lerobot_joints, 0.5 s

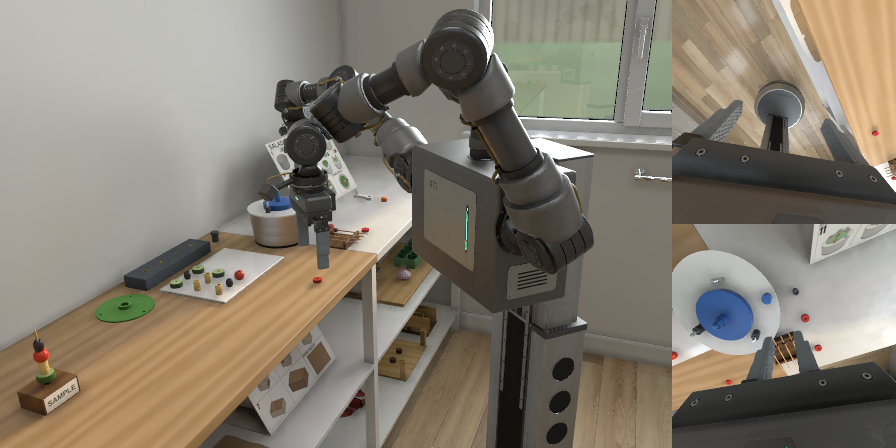R joints -10 121 -38 56 -71 53 -70, 212 -818 209, -4 6 -100, -82 -57 0, 28. L joints 154 -1 -138 105 -26 51 -161, 453 56 300, 0 0 -100, 0 -100 0, 110. Torso joints 728. Base. Camera 757 1080 743, -30 -89 -34, -94 34 -4
{"right_j1.pos": -9.8, "right_j2.pos": 120.5, "right_j3.pos": -37.8, "right_j4.pos": 56.1, "right_j5.pos": -71.4, "right_j6.pos": 53.2, "right_j7.pos": -69.7, "right_grip.pos": 25, "left_j1.pos": 154.1, "left_j2.pos": -1.4, "left_j3.pos": -138.0, "left_j4.pos": 105.0, "left_j5.pos": -26.1, "left_j6.pos": 51.3, "left_j7.pos": -161.5, "left_grip.pos": 100, "t1.pos": 727.8, "forward.pos": 0.0, "left.pos": 0.0, "turn_left.pos": 0.0}

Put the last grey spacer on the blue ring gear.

{"right_j1.pos": -15.6, "right_j2.pos": 115.8, "right_j3.pos": -37.7, "right_j4.pos": 47.6, "right_j5.pos": -70.7, "right_j6.pos": 58.1, "right_j7.pos": -52.1, "right_grip.pos": 25, "left_j1.pos": 154.1, "left_j2.pos": -1.5, "left_j3.pos": -138.0, "left_j4.pos": 104.9, "left_j5.pos": -26.1, "left_j6.pos": 51.4, "left_j7.pos": -161.5, "left_grip.pos": 100, "t1.pos": 727.5, "forward.pos": 0.0, "left.pos": 0.0, "turn_left.pos": 0.0}
